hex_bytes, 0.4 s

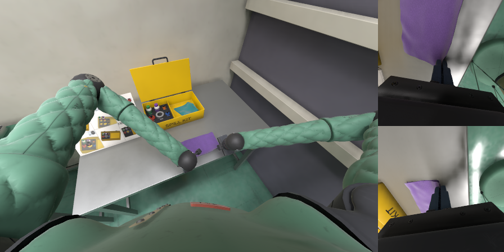R 195 729 391, -15 92 36, 34 39 -86, 2. L -39 729 296, -15 92 36, 35 39 -85, 2. Base. Head -5 52. Camera 755, 0 79 61, 100 0 0

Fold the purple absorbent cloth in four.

7FF8038037FA7FC802D0B7F47FC803800800800D55800800800800800
